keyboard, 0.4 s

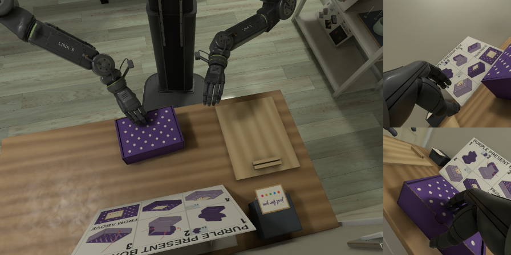R -161 756 401, 23 97 -6, 53 -18 -83, 64, tips 13 2 105, 18 78 106, 3 79 105, -10 77 102, -24 78 91. L 69 692 416, -10 73 -68, 17 68 71, 36, tips 12 -15 104, 18 -62 105, 3 -65 105, -11 -64 102, -24 -69 92. Base. Camera 1636, 2 91 41, 100 -2 0

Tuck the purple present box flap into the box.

R> a3 r34 s1 q2 j1 x6 thumb -1 3 0 index 0 -5 0 middle 0 -7 0 ring 0 -8 0 little 0 -7 1 L> d77 f2 s34 i4 q2 x13 thumb 0 -3 0 index 0 2 0 middle 0 3 0 ring 0 2 0 little 0 6 0
